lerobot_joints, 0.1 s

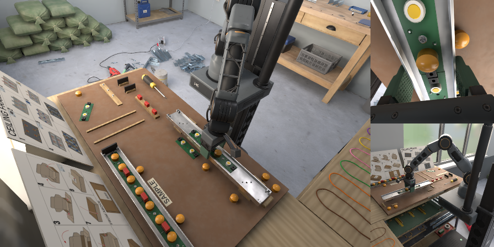R joints -40 37 101 0 42 -50, 421 303 69, 0 0 -100, 100 0 0, 64. Torso joints 540. Base. Camera 850 581 680, -50 -50 -71, -77 64 9
{"j1.pos": -40.1, "j2.pos": 37.1, "j3.pos": 100.8, "j4.pos": -0.3, "j5.pos": 42.0, "j6.pos": -49.8, "grip.pos": 68, "t1.pos": 540.2, "forward.pos": 0.0, "left.pos": 0.0, "turn_left.pos": 0.0}

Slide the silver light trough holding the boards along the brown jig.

{"j1.pos": -42.3, "j2.pos": 35.4, "j3.pos": 105.2, "j4.pos": -0.2, "j5.pos": 39.5, "j6.pos": -47.8, "grip.pos": 57, "t1.pos": 540.4, "forward.pos": 0.0, "left.pos": 0.0, "turn_left.pos": 0.0}
